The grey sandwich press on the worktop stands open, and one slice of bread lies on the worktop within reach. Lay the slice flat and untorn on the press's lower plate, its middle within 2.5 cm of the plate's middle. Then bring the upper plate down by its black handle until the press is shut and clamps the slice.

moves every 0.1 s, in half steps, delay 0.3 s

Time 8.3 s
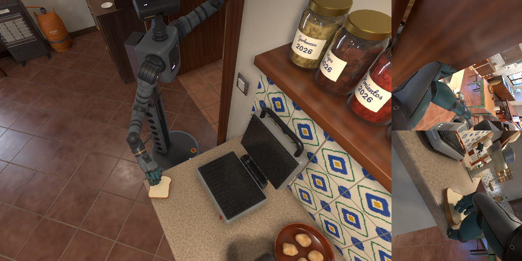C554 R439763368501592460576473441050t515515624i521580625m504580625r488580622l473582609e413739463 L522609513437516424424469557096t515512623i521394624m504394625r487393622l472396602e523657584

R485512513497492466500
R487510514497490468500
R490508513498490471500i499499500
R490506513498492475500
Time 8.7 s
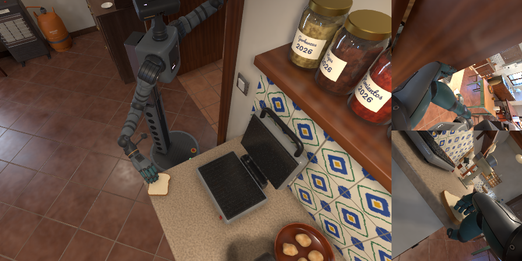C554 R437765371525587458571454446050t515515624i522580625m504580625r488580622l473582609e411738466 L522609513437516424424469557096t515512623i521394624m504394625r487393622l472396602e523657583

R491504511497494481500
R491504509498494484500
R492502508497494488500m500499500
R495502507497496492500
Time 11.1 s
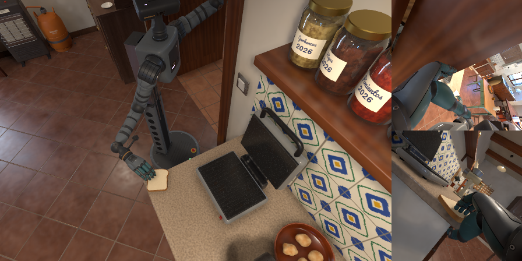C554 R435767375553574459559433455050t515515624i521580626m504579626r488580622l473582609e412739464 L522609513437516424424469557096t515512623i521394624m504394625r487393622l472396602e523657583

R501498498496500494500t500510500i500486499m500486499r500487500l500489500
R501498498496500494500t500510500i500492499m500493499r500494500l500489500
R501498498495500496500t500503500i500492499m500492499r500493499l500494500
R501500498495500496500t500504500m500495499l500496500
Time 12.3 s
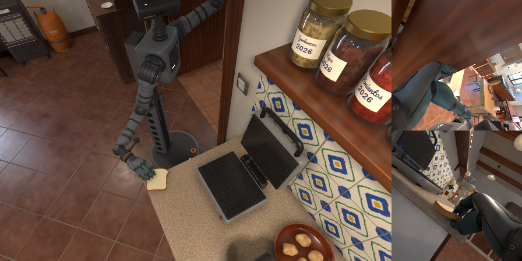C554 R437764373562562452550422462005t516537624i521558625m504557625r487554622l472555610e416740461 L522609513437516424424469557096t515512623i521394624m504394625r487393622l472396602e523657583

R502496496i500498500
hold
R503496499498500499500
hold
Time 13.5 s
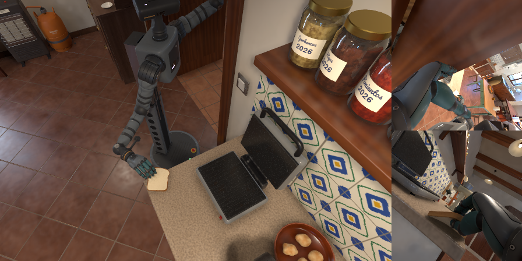C554 R441754371565558451547419465004t516537624i521556625m504556625r487552621l472554610e417741461 L522609513437516424424469557096t515512623i521394624m504394625r487393622l472396602e523657583

R522424490
R521434492498498499500
R515448496
R508462497501498498500
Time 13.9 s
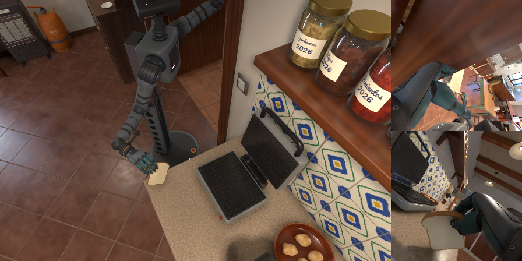C554 R447734369566558453547419467003t516537624i521556625m504556625r487552621l472554610e413739459 L522609513437516424424469557096t515512623i521394624m504394625r487393622l472396602e523657583

R505478498
hold
R499498502
hold
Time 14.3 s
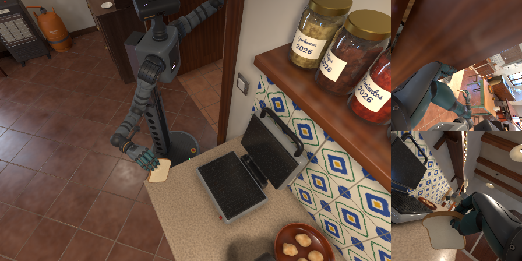C554 R450726368567558454548419467003t516537624i521556625m504556625r487552621l472554610e411738456 L522609513437516424424469557096t515512623i521394624m504394625r487393622l472396602e523657583

R497498501
hold
hold
R511496500
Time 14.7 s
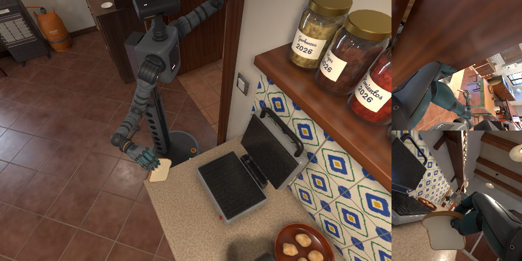C554 R450725368567558454547418467003t516537623i521556625m504556625r487552621l472554610e411738456 L522609513437516424424469557096t515512623i521394624m504394625r487393622l472396602e523657583

R531490498500498500500
R559482495500494500500
R579476493497492501500
R593472493497490501500
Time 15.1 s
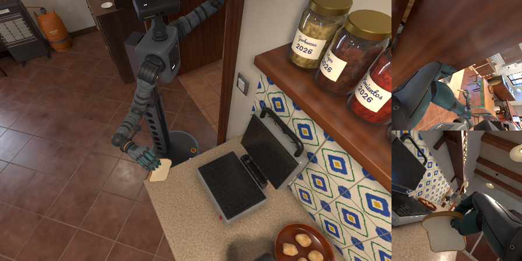C554 R452725367567558454547418467003t516537623i521556625m504556625r487552621l472554610e411738456 L522609513437516424424469557096t515512623i521394624m504394625r487393622l472396602e523657584

R598470491500490500500
R600474492500490500500
R601478490498490499500
R602486488500488500500
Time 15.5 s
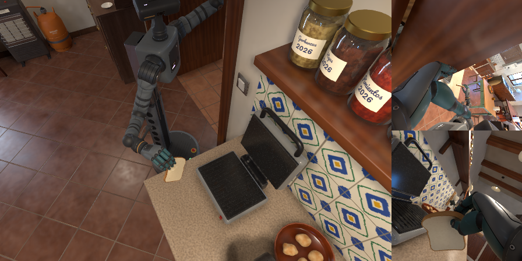C554 R471719365570558458550419471003t516538623i521556625m504556625r487552621l472554610e415739450 L522609513437516424424469557096t515512623i521394624m504394625r487393622l472396602e523657583

R602492486500486500500
R601498483500486500500
R602504482500486500500e565488452
R602506482500486500500
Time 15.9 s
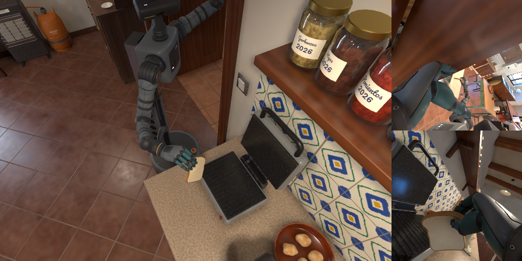C554 R497716362574558466553419476003t516538623i521556625m504556625r487552621l472554610e424737435 L522609513437516424424469557096t515512623i521394624m504394625r487393622l472396602e523657584

R604506482500486500500
R601508483500486500500
R601510483500486500500
R583518486500488500500
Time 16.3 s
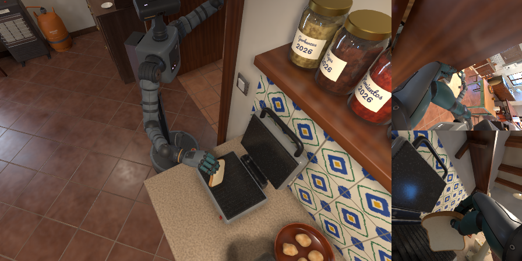C554 R517717359576559473556419481003t516538623i521556625m504556625r487552621l472554610e435735427 L522609513437516424424469557096t515512623i521394624m504394625r487393622l472396602e523657584

R557532490498492499500
R522542499
R489546506
R466546509
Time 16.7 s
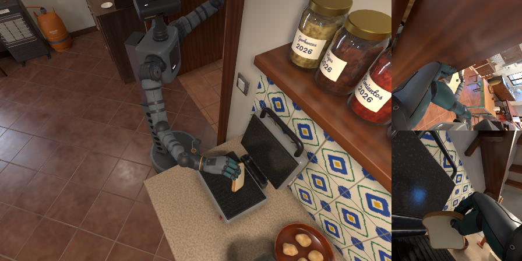C554 R539722355579559481558419487003t516538623i521556625m504556625r487552621l472554610e453727418 L522609513437516424424469557096t515512623i521394624m504394625r487393622l472396602e523657584

R459542513
R460540511
R463538510
R464536508
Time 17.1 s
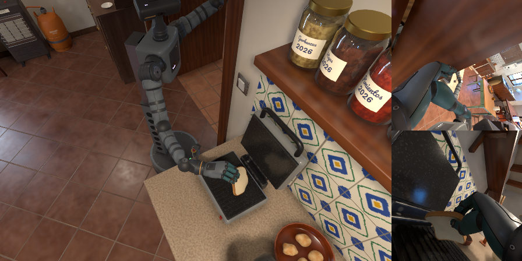C554 R535730356579559481557419488003t516538623i521556625m504556625r487552621l472554610e451729421 L522609513437516424424469557096t515512623i521394624m504394625r487393622l472396602e523657584

R466534509
R469530510
R473526508
R482518505
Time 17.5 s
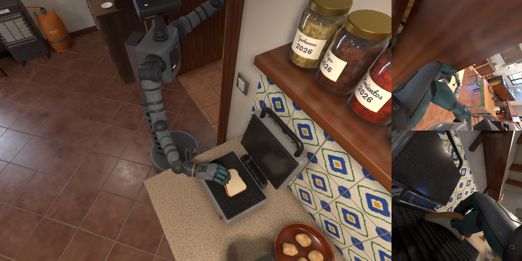C554 R527739358579559481557419488003t516538623i521556625m504556625r487552621l472554610e447733425 L522609513437516424424469557096t515512623i521394624m504394625r487393622l472396602e523657584

R492506503
hold
hold
hold
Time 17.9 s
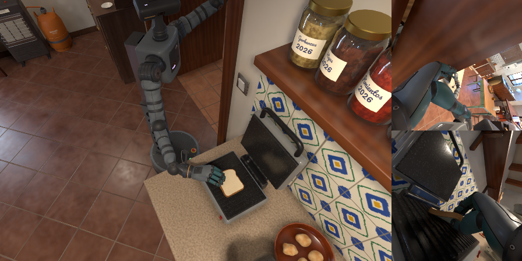C554 R522744359579559481557419487003t516538623i521556625m504556625r487552621l472554610e444735427 L522609513437516424424469557096t515512623i521394624m504394625r487393622l472396602e523657584

hold
R498496504
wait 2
R497496503
R497494503t500499500i500502500m500503501r500503501l500503500
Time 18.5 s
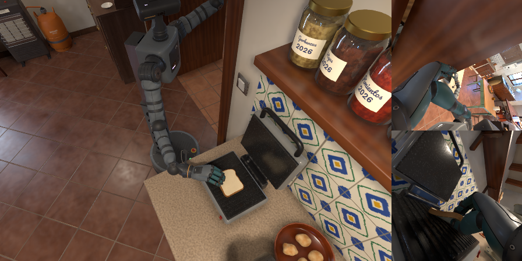C554 R522744359579559481557419488003t516538623i521556625m504556625r487552621l472554610e444735427 L522609513437516424424469557096t515512623i521394624m504394625r487393622l472396602e523657584

R495492502t499491501i500510501m500510501r500512501l498510501
R495490502t499483501i500516500m500512500r500517501l499517500
R492492503t500484501i500516500m500512500r500519500l500514500
R487492505m500511500r501512499l502513499
R482492505
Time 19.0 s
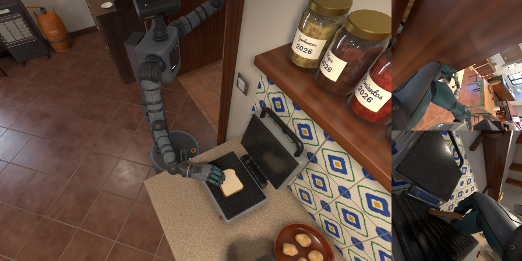C554 R522743359579559482557419487008t515536624i521558625m504559625r487556622l472558610e443735427 L522609513437516424424469557096t515512623i521394624m504394625r487393622l472396602e523657584

R477490507t500498500m500504500
R467480511r500501500
R461464514500498500500l500501500
R484440517497492501500
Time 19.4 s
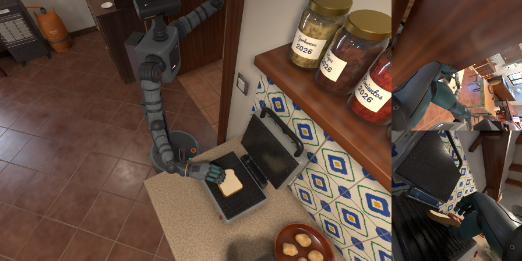C554 R519741360579559481557419488039t515520625i521574625m504573625r488574622l472575610e441736428 L522609513437516424424469557096t515512623i521394624m504394625r487393622l472396602e523657584

R516418522495488502500
R541410525493486501500
R551410523493486501500
R554410522493486501500
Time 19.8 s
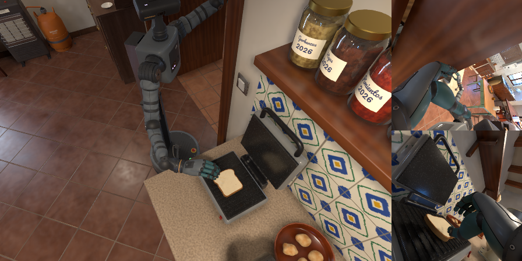C554 R514731363579559484558419491040t515519625i521574625m504575625r488575622l473577609e435735427 L522609513437516424424469557096t515512623i521394624m504394625r487393622l472396602e523657584

R554410522493486501500
R553408523492486503500
R553410523492486503500
R555410524493486501500
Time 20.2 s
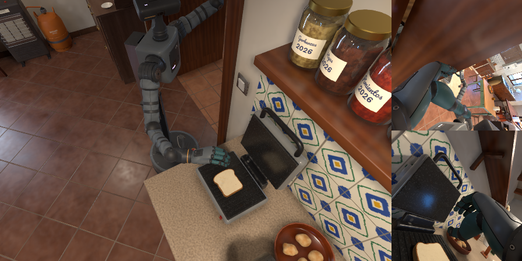C554 R525714367579560488560420500040t515519625i521574625m504575625r488575622l473577609e439730420 L522609513437516424424469557096t515512623i521394624m504394625r487393622l472396602e523657584

R555410524491484500500
R555410524491484500500
R557412525493486501500
R560422528494488499500
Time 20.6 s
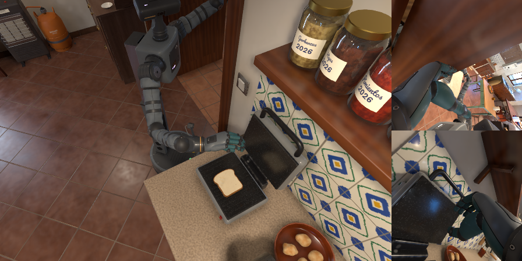C554 R537694372579561494562422511040t515519625i521574625m504575625r488575622l473577609e447719409 L522609513437516424424469557096t515512623i521394624m504394625r487393622l472396602e523657584

R563434535494488499500
R572458540494488499500
R573482543494490499500
R568504539496494500500
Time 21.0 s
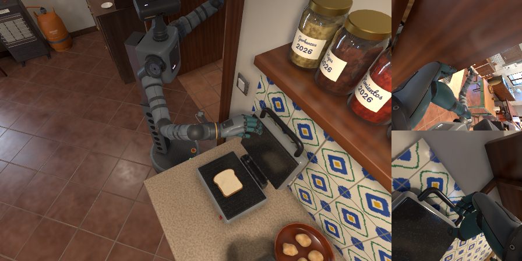C554 R550676377578562499561424522040t515519625i521574625m504575625r488575622l473577609e460704403 L522609513437516424424469557096t515512623i521394624m504394625r487393622l472396602e523657584

R558518528498496499500
R543522517
R530520507
R514512504
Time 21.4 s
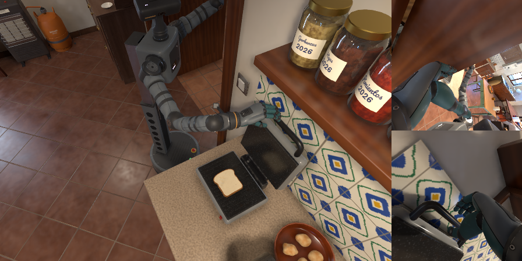C554 R566671385578563502560426530040t515519625i521574625m504575625r488575622l473577609e473696406 L522609513437516424424469557096t515512623i521394624m504394625r487393622l472396602e523657584

R503504503
hold
hold
hold
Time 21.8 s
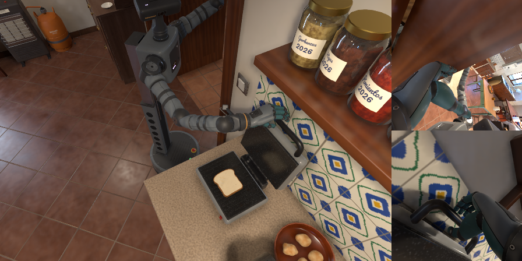C554 R574675387578563503559425530040t515519625i521574625m504575625r488575622l473577609e477696409 L522609513437516424424469557096t515512623i521394624m504394625r487393622l472396602e523657584

hold
hold
R495498502
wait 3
R499502502t500506500i500495500m500495500r500495500l500496500
